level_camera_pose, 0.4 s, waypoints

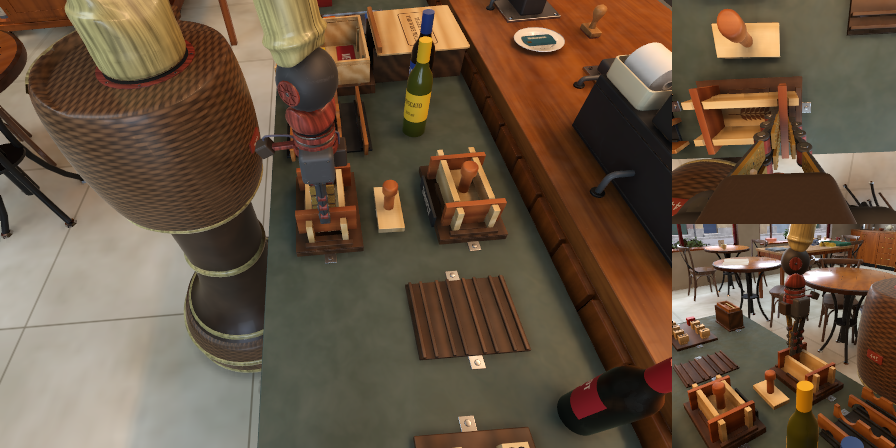R -53 552 447, 0 100 0, 7 0 -100, 11. Camera 645, -4 80 60, 100 6 0
R487638362500600500507500400011

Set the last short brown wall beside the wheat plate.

R487643362500600500507500400000
